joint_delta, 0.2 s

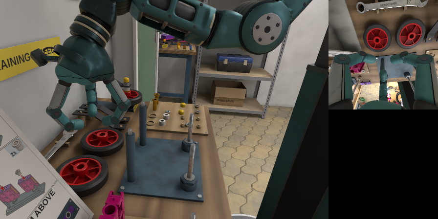R joints 24 27 82 26 -79 139, 551 -159 121, -1 0 -100, -95 -32 1, 38, tips 0 -28 137, 23 13 136, -24 14 136. Torso joints 815. Base. Camera 615 218 329, -46 -78 -43, -87 49 4

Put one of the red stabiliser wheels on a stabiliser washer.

R491548339520604445501t500500500i500500500m500500500 B500500500
